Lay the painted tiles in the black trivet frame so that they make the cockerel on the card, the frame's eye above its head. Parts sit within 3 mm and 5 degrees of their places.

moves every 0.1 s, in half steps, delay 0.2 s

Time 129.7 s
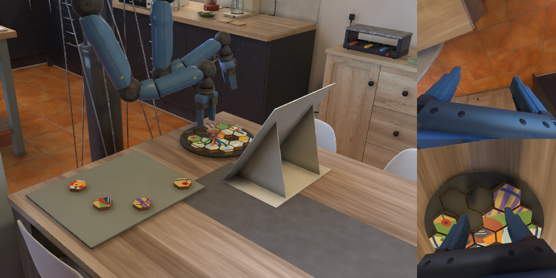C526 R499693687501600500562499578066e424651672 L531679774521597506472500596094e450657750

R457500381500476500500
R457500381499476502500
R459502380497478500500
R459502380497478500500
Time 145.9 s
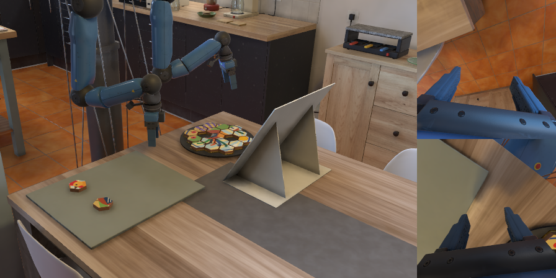C526 R447692638501600501513499599066e377656671 L531679774521597506472500596094e450657750

R422500407499588502500
R421500406499586502500
R420502408499586502500
R420502408500588503500
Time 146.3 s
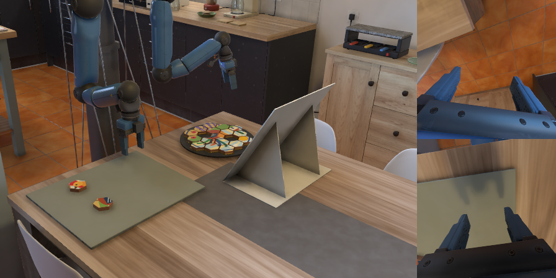C526 R430692618501600501572498570066e381656677 L531679774521597506472500596094e450657750

R421502406499588504500
R421502406498588503500
R422504407499586502500
R426508413499582502500
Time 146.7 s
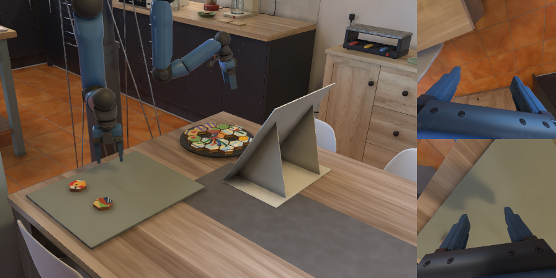C526 R413693598501600501599499511066e389657671 L531679774521597506472500596094e450657750

R433510420499574502500
R448514440499556502500
R466516459500538503500
R483510479499518502500
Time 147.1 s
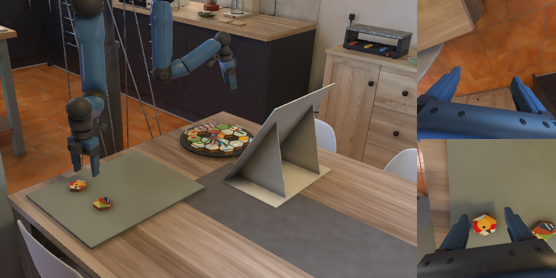C526 R397694580501600500587499451066e392657657 L531679774521597506472500596094e450657750

R495502494499506502500
hold
hold
R498516499500498500500
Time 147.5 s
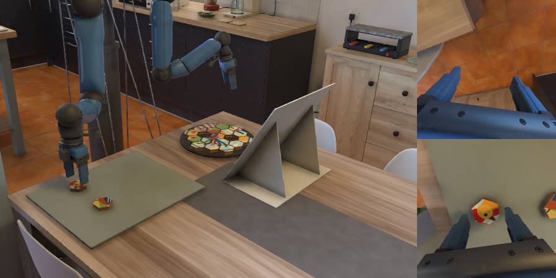C526 R392696574501600500577500436066e391656652 L531679774521597506472500596094e450657750

R498530499500496500500
R497528500
R500516500
R500506500
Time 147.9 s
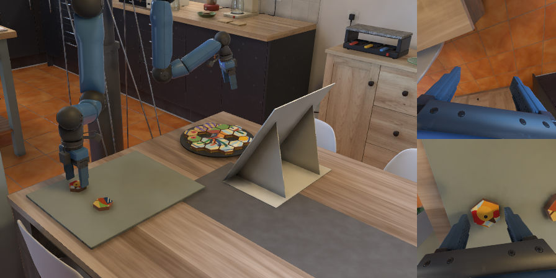C526 R392700574500600501578500437066e391656652 L531679774521597506472500596094e450657750

hold
hold
R500500500500500500480
hold
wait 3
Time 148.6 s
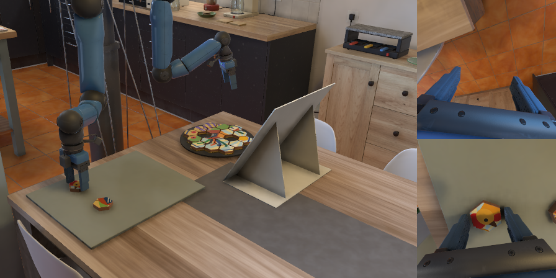C526 R392702574500600500578500437066e391657653 L531679774521597506472500596094e450657750

hold
hold
hold
R502476501498498499490
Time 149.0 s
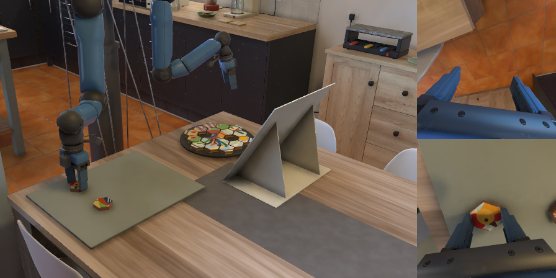C526 R392702574500600501578500437053e391657653 L531679774521597506472500596094e450657750

R506456505498496499500
R527458521500486500500
R550468536502472501500
R573478553502460501500
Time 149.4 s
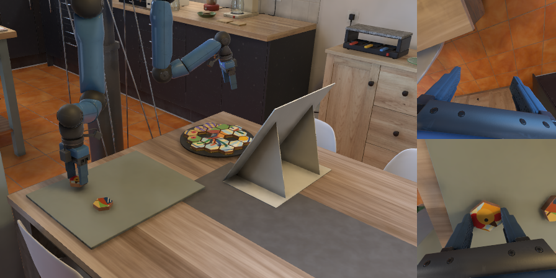C526 R393696575501600500580499440053e391657653 L531679774521597506472500596094e450657750

R591488565500452500500
R601494572501446498500
R604498575501444498500
R604500575501444498500
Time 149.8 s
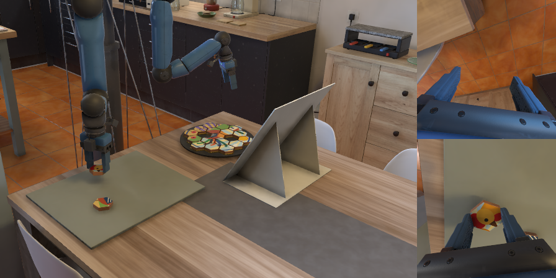C526 R410692588499600500595501468053e392657660 L531679774521597506472500596094e450657750

R605500576501444498500
R605500576501444498500
R604500575502444497500
R605500573502442497500
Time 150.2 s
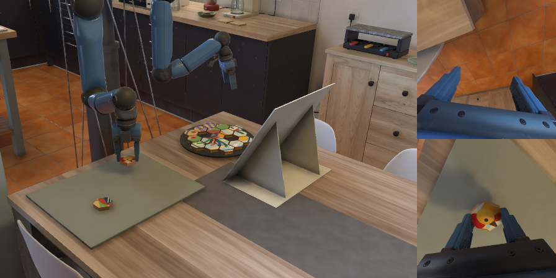C526 R433692604499600499599501510053e390657666 L531679774521597506472500596094e450657750

R607500574501442498500
R605500576501444498500
R605498576501444498500
R607498574501444498500
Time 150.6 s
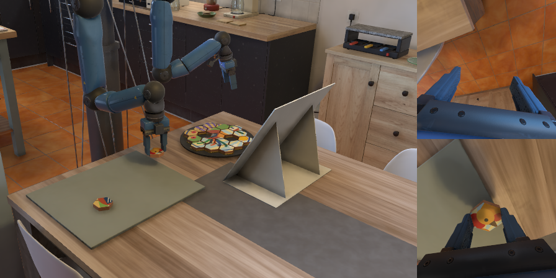C526 R456692621499600499586501551053e392657664 L531679774521597506472500596094e450657750

R607500574501444498500
R607500574501444498500
R607498574501444498500
R607498574501444498500
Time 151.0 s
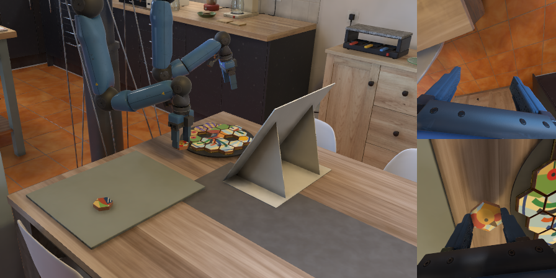C526 R479692637500600499557501582053e404656660 L531679774521597506472500596094e450657750

R607498574501442498500
R607498574501442498500
R605498573501444498500
R599502571501448498500
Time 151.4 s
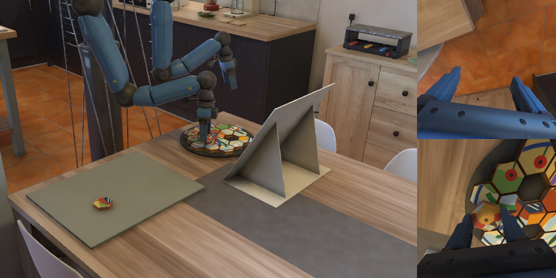C526 R502692653500600500517500599053e422652660 L531679774521597506472500596094e450657750

R590506564501452498500
R567510547501464498500
R545512530501476498500
R523508515
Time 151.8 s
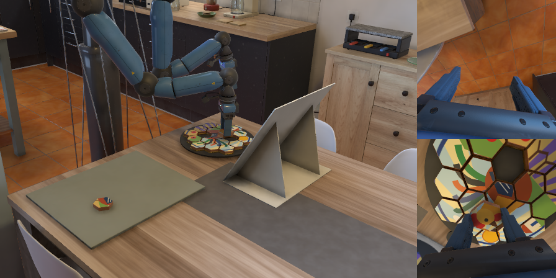C526 R522693668500600500479500598053e441643665 L531679774521597506472500596094e450657750

hold
hold
hold
R502516497500498500500
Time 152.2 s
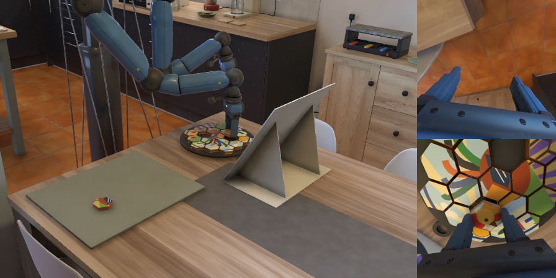C526 R526695671500600500472500596053e446639667 L531679774521597506472500596094e450657750

R504530495
R502526497
R501514498498500499513
R498506499
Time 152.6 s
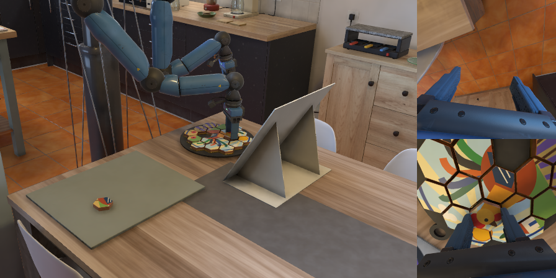C526 R527699670500600501472499596053e447638666 L531679774521597506472500596094e450657750

R499502502500500500500
hold
R500498500
hold
